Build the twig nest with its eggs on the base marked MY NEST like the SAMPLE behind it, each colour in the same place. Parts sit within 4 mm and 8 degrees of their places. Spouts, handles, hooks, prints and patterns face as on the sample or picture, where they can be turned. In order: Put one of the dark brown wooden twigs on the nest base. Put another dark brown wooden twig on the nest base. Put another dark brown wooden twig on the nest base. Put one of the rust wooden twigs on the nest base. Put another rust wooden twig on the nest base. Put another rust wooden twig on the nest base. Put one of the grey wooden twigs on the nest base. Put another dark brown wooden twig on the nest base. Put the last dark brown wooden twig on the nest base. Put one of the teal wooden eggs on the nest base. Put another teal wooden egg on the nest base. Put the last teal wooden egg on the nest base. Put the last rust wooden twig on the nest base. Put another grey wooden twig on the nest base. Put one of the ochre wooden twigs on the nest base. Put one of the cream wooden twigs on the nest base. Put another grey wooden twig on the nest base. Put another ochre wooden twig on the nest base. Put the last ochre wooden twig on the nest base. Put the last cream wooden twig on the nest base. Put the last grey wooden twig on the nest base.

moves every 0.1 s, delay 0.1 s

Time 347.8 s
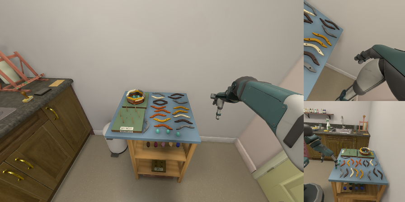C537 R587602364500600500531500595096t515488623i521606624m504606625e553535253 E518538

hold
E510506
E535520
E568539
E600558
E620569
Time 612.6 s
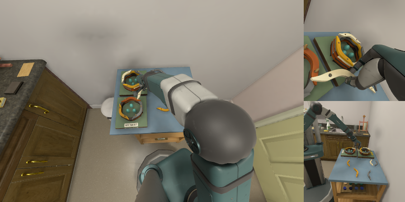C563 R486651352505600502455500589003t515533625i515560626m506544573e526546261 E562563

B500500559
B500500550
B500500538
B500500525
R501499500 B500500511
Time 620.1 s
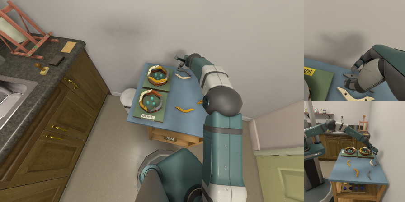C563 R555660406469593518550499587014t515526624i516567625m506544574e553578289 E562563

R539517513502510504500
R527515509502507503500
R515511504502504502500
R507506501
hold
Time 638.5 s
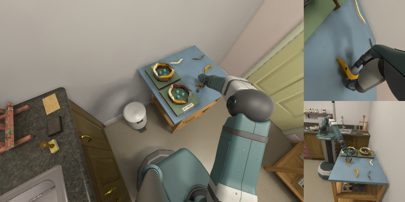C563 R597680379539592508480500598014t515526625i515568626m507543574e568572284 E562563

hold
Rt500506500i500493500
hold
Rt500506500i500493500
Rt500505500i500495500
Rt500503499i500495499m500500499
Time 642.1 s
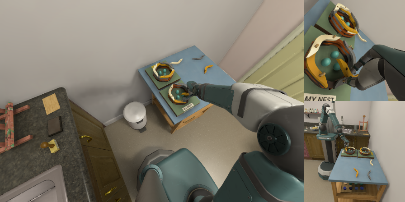C563 R560657344516599502491500600003t515533624i516559626m507543571e552539255 E562563

R497508499500499500500t500504499
R497507500
R498506500t500503499i500496498
Ri500497499
Rm500500501
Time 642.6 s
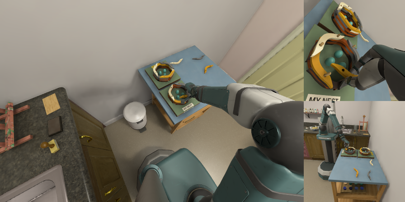C563 R559660344516599502490500599003t515533625i516559626m507543570e551540258 E562563

Rt500505499i500496499
R500496500i501495499m499500500
R500490500m500500499
R497486495
R492486486500499500500
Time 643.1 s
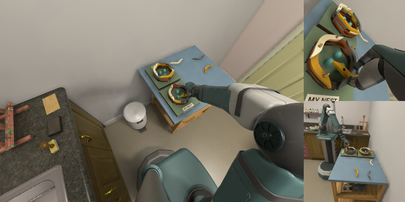C563 R558658344516599502490500599003t515533625i516559626m506543570e551540257 E562563

R489491481t500504499i500496499
R490497483500499501500t500503499i500497499
R493501490m500500501
R497501496
R499501499499500500500
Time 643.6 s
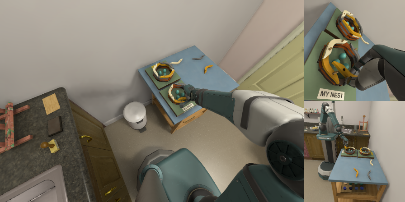C563 R554655337515599503488499599003t515533624i516559626m507543570e550536250 E562563

Rt501505499i501496499
hold
R500501500i501495498m500500499
R499503500
R499505500500501501500
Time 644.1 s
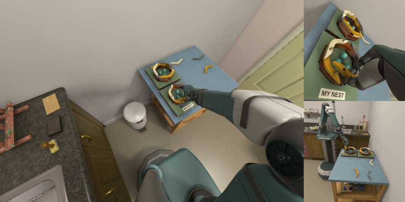C563 R554655337515599502488500599003t515533624i516559626m507543570e549536250 E562563

R500506499
R500506499
R500507500
R500507500
R500507500
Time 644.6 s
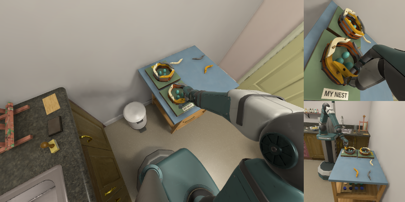C563 R554659336514599502489500599003t515533625i516559626m507543570e550537252 E562563

R500505500
hold
hold
hold
R500504499
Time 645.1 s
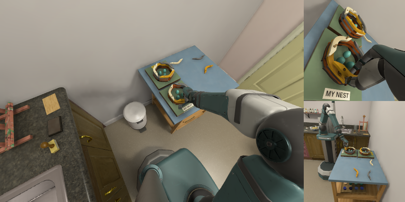C563 R554661336514599502489500599003t515533625i516559625m507543570e550538254 E562563

R500507499
R500509500
R500508500
hold
hold
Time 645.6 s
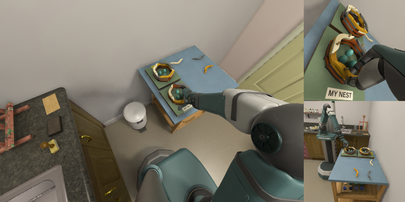C563 R554664336514599502489500599003t515533625i516559625m507543570e550539256 E562563

R500500500
hold
Rt501504499i500497499m500500499
Rt500501500i500499500m500500499
Rt500499500i500501500m500500501
Rt500497500i500503500m500500501
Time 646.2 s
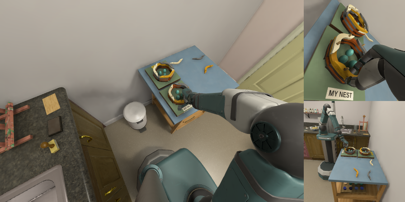C563 R554664336514599502489500599004t515533625i516559626m507544569e550540257 E562563

Rt500495500i500505500
Rt500493500i499508500m500500502
Rt500496500i499506500
Rm499500502
Rm499500502
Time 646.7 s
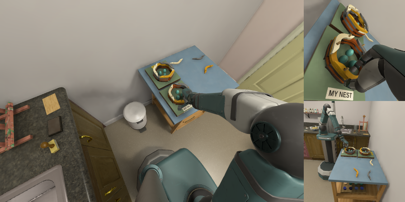C563 R554664336514599502489500599014t515526625i515566626m507544572e550540257 E562563

hold
R500499500
R500495500m500500501
R500489501
R499481506500499499500
R498475514500497499500
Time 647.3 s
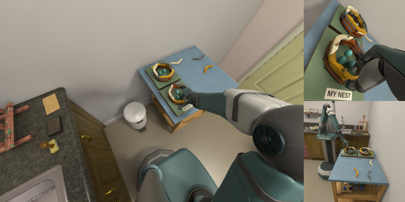C563 R554662337514599502489500599014t515526625i515568626m506543574e550539255 E562563

R496478528500495498500
R494486540500494497500
R493493548501493496500
R492496549502493496500
R491498548502493496500
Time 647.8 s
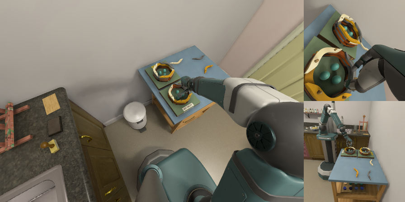C563 R552653353518598503480501598014t515526625i515568626m506543574e549541259 E562563

R490500547501493496500
R490501543501493496500
R491501537502494497500
R493501526502496498500
R496501516
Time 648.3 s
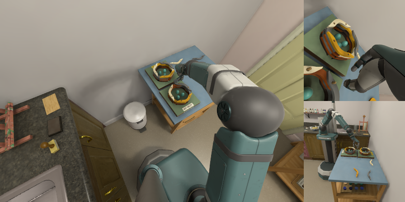C563 R547653377525597507468501595014t515526625i515568626m506543574e547553273 E562563

R498500508
hold
hold
hold
R499500500500499500500 B502500499
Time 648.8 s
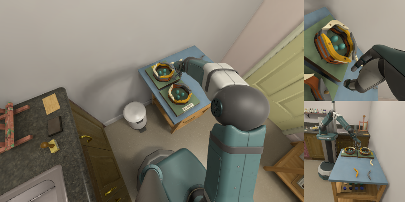C563 R546653382525596509466500594014t515526625i515568626m506543574e546556276 E562563

B510500500
B520500501
B531500502
B540500502
R500500500500500500500 B549500503
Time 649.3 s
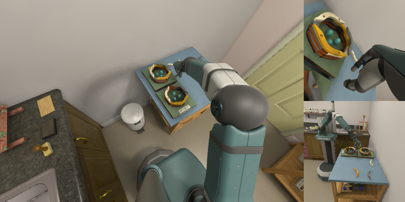C563 R546653382525596509466500594014t515526625i515568626m506543574e545556275 E562563

R501500500 B556500503
B561500504
B565500504
B567500504
B568500504
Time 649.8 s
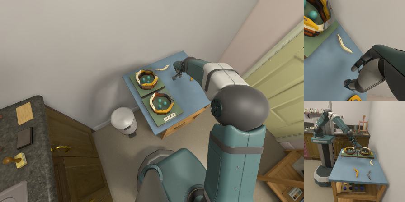C563 R546653382525596509466500594014t515526625i515568626m506543574e543556274 E562563

B567501505
B563501504
B557500502
B551500501
B544500502
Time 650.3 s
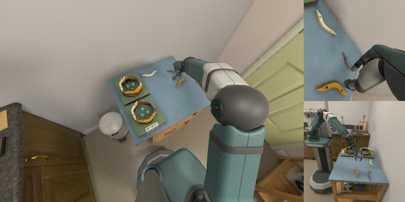C563 R546653382525596509466500594014t515526625i515568626m506543574e544556274 E562563

B535500502
B525500501
B514500501
hold
hold
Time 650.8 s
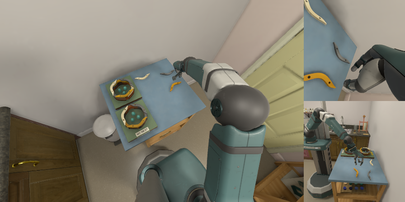C563 R545653382525596509466500594014t515526625i515568626m506543574e546556275 E562563

hold
hold
R500506500
R500512500
R500520500
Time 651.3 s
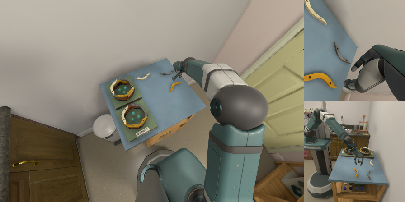C563 R546655382525596509466500594014t515526625i515568626m506543574e546556276 E562563

R500526500
R500529500
R500530500
R501529500
R500527500
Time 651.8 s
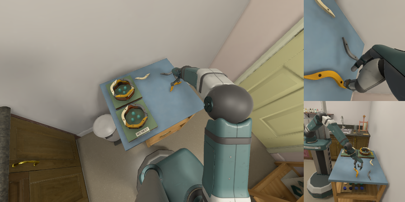C563 R546669382525596509466501594014t515526625i515568626m506543574e546563281 E562563

R500524500
R500519500
R500513500
R500508499
R500504499
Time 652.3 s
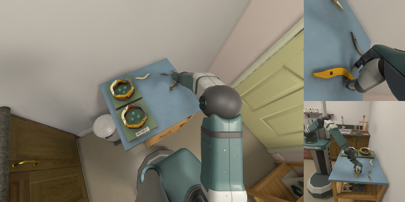C563 R546680382525596509466500594014t515526625i515568626m506543574e546570285 E562563

R500502499500501501500
R500500500
R500500500500500500500
Rt500506500i500494500
hold
Rt500506500i500494500
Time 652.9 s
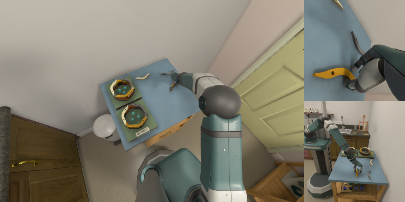C563 R546680382525596509466500594013t515527625i515567626m506543574e546570285 E562563

Rt500505500i501494500
Rt501503499i501495499
R500495499t500504499i501494499m500500498
R498487498t501504499m500500497
R489478494500501502500t500505499m500500497
